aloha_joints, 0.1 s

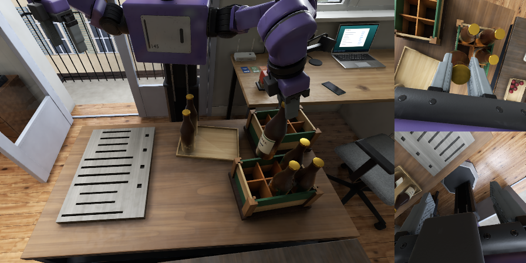R joints 157 53 55 108 -6 -125 111, 402 -239 412, 0 0 -100, -34 -94 0, 94. L joints 123 43 65 70 -31 -142 -3, 565 397 345, -9 36 -93, 97 24 0, 28. Torso joints 836. Base. Camera 948 204 669, -66 -6 -75, -9 100 0
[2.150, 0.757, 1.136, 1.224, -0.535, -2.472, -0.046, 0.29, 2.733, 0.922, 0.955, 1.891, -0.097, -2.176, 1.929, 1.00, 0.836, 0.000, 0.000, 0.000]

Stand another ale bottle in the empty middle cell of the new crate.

[2.049, 0.724, 1.220, 1.081, -0.640, -2.463, -0.139, 0.00, 2.738, 0.925, 0.954, 1.893, -0.093, -2.180, 1.932, 1.00, 0.835, 0.000, 0.000, 0.000]
